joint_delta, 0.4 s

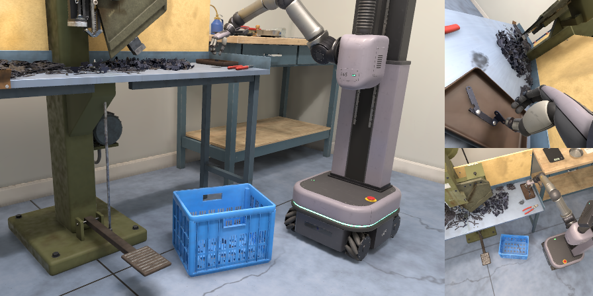R joints 152 26 -83 85 -104 65 78, 293 -618 818, 10 -10 -99, 96 -23 12, 17, tips 13 24 105, 20 54 105, 5 54 105, -9 34 55. Torso joints 485. Camera 1643 817 903, -68 -68 -28, -72 69 4

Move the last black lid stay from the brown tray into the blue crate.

R491518524529526473456501t500500500i500500500m500500500r500500500
